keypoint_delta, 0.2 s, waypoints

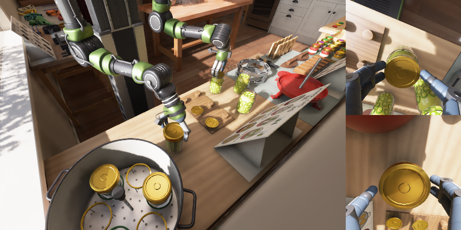R -1 515 392, 0 100 0, -74 0 67, 96, tips 0 -57 145, 12 56 146, -12 56 146. L 256 505 800, 0 100 0, 64 0 77, 62, tips 0 39 145, 12 -40 147, -12 -41 146. Base. Camera 641, -1 73 68, 100 2 0

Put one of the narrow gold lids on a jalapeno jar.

R500500500496501503503501497t500500500m500500500 L500500500490500489509500512t500497500i500502500m500501500 B500500500
